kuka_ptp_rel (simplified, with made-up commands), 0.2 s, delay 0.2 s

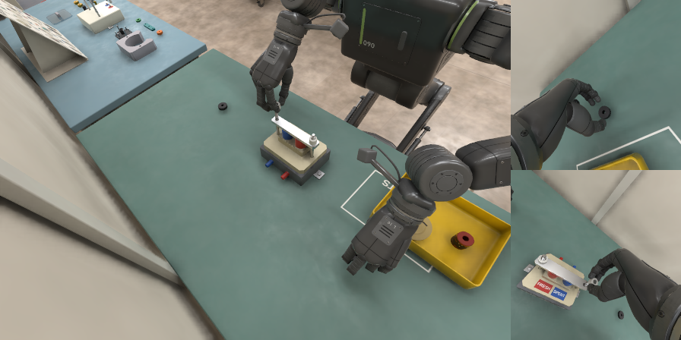R joints 133 30 -100 117 -99 82 -92, 470 -57 167, 0 -1 -100, 100 -1 0, 9, tips 15 32 124, 23 55 125, 6 58 125, -10 43 56, -22 42 51. L joints 124 55 -120 104 -111 53 -122, 582 275 41, 0 0 -100, -100 0 0, 37, tips 14 -20 124, 23 -72 125, 6 -73 125, -10 -40 66, -21 -39 59. Torso joints 177. Base. Camera 795 287 606, -31 -47 -83, -71 69 -13

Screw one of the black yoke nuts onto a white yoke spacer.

R: PTP_REL {A1 -0.40, A2 0.15, A3 -0.31, A4 0.22, A5 -0.58, A6 -0.26, A7 0.17}
R: GRIP(0.0)
R: SET_middle({middle_x 0.4, middle_y 1.3, middle_z 1.1})
L: PTP_REL {A1 -1.64, A2 -0.13, A3 -0.25, A4 0.00, A5 -1.83, A6 -1.19, A7 1.11}
L: GRIP(36.8)
